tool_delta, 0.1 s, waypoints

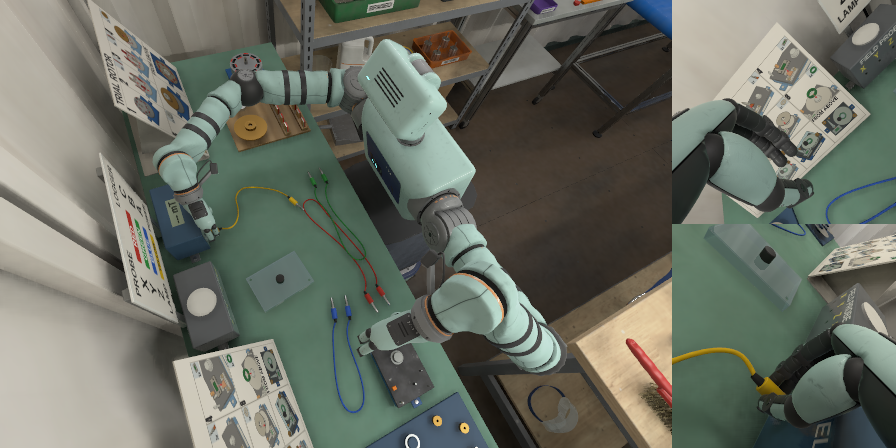R -244 814 359, 1 100 0, 45 0 -89, 9, tips 14 29 105, 17 50 105, 4 50 105. L 130 568 67, 0 100 0, 90 0 43, 23, tips 13 -21 105, 18 -57 105, 4 -57 105. Base. Camera 859, 9 90 43, 99 -10 0

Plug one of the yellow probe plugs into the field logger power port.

R501499501500500500502t500499500i500502500m500502500 L500499500500500500501t500500500i500500500m500501500 B500500500
